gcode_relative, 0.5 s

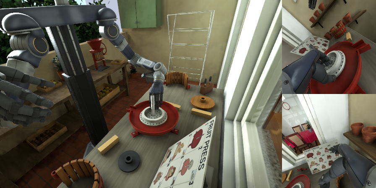R 503 -292 424, 28 73 -62, 94 -35 1, 96, tips 15 -12 123, 21 106 124, 4 106 125, -13 107 122, -28 104 102. L 460 148 96, 20 -30 -93, -36 86 -35, 38, tips 15 -15 126, 21 -68 125, 4 -68 125, -12 -68 122, -28 -70 109. Base. Camera 841 -332 563, -60 60 -53, 74 66 -8

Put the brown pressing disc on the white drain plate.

T1 G91 G1 X-0.1 Y0.6 Z0.2
T2 G91 G1 X-10.1 Y16.6 Z71.7 A0.0 B0.0 C0.0 S27.0
T2 M100 (thumb) -0.2 -18.8 -1.2
